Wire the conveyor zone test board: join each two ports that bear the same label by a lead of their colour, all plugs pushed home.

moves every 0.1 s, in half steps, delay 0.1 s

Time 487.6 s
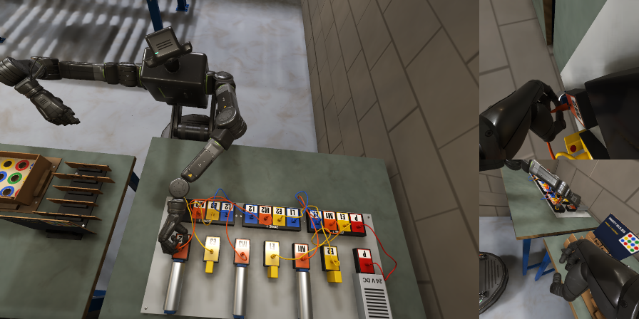C562 R351690390520597517566500425012t517528606i517566608m506543574r490540566l479539559e300689456 L463715273553547429581499559001t517465606i519443609m506455562r490458556l478458551e503676383

hold
hold
L502508501
L501512503
hold
hold
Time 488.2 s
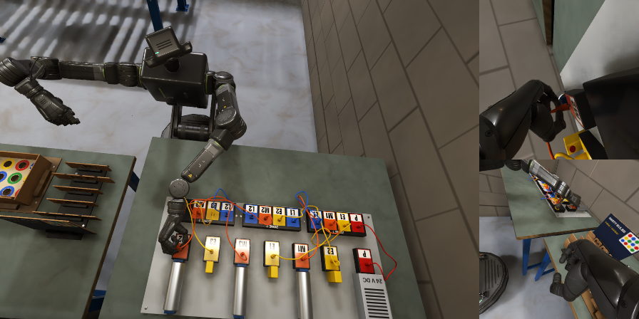C562 R351690390520597517566500425012t517528606i517566608m506543574r490540566l479539559e300689456 L463716273553547429581499559001t516465606i519443609m506455562r490458556l478458551e503676383

hold
hold
hold
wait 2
L504510504
L505512507
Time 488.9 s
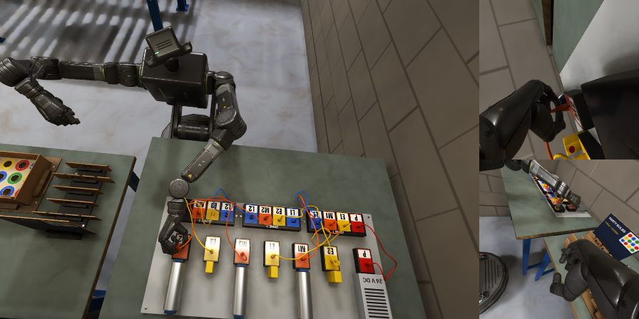C562 R351690390520597517566500425012t517528606i517566608m506543574r490540566l479539559e300689456 L463716273552547429581499559001t516465606i519443609m506455562r490458556l478458551e503676383

L505518507
L504524504
L504530504
L505534503
hold
